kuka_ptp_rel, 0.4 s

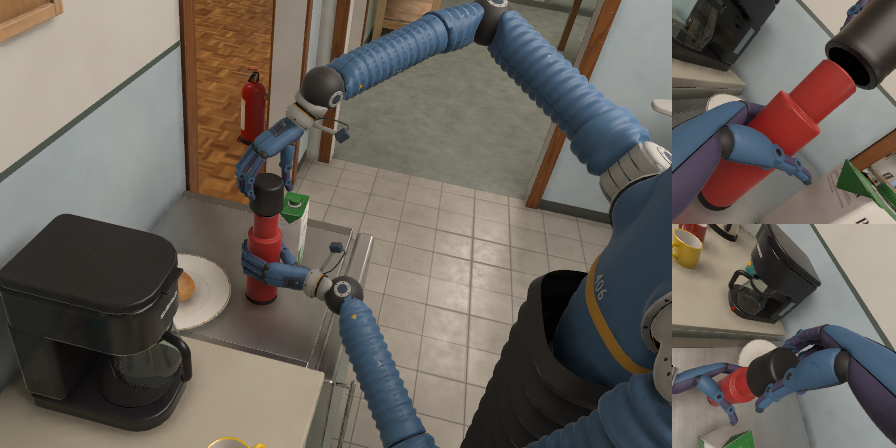R joints 116 48 -117 107 -86 40 -165, 736 -174 260, 4 1 -100, 71 70 3, 77, tips 14 0 145, 22 91 143, 6 92 143, -11 86 139. L joints 24 4 -48 97 -48 -43 152, 753 -205 86, 64 -77 0, -77 -64 0, 60, tips 14 -4 146, 23 -84 140, 6 -74 141, -11 -82 137. Torso joints 477. Camera 464 827 958, 10 -80 -60, -97 -21 12

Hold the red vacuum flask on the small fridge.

R: PTP_REL {A1 -0.57, A2 -0.30, A3 -1.42, A4 0.20, A5 -1.44, A6 -1.72, A7 0.91}
R: GRIP(62.2)
L: PTP_REL {A1 0.04, A2 0.01, A3 0.00, A4 0.05, A5 0.10, A6 -0.04, A7 -0.07}
L: GRIP(42.3)
